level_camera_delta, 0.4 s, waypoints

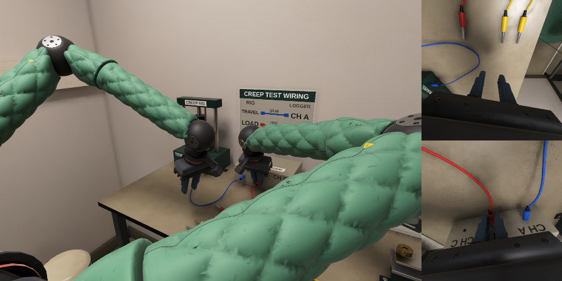R 163 457 821, 18 94 29, -84 -1 54, 13. L -87 400 694, -23 94 27, -77 0 -64, 29. Base. Camera 1388, -1 33 95, 100 4 0

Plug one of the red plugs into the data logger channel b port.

R509500515501500500487 L500500500 B500500500
